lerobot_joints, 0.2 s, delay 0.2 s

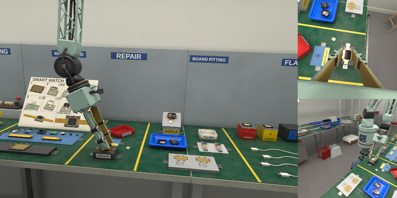R joints -48 45 141 42 -30 8, 503 364 65, 44 0 -90, 0 -100 0, 41. Torso joints 234. Base. Camera 750 -427 432, -9 97 -22, 99 10 4
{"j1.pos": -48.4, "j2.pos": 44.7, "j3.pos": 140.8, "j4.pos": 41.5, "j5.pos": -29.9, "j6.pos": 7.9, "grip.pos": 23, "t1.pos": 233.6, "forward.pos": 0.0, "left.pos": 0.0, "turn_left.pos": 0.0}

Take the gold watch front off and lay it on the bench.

{"j1.pos": -48.0, "j2.pos": 42.9, "j3.pos": 140.5, "j4.pos": 43.7, "j5.pos": -28.3, "j6.pos": 4.9, "grip.pos": 14, "t1.pos": 233.9, "forward.pos": 0.1, "left.pos": 0.1, "turn_left.pos": 0.0}
